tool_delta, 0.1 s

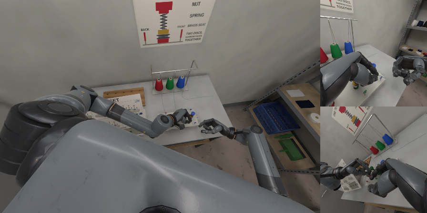R 239 600 177, -96 15 -24, -20 22 95, 5, tips 17 32 123, 25 61 125, 6 44 75, -13 40 66. L 171 608 227, 65 74 -17, -29 3 -96, 0, tips 16 -42 123, 24 -51 125, 6 -44 69, -13 -41 61. Base. Head 22 62. Camera 742, 0 88 47, 100 0 0

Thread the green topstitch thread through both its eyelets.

R491495505497509516501t500500500i500500500m500500500r500500500 L500498500498486511500t501498499i499503499m500500500r500500500 B500500500
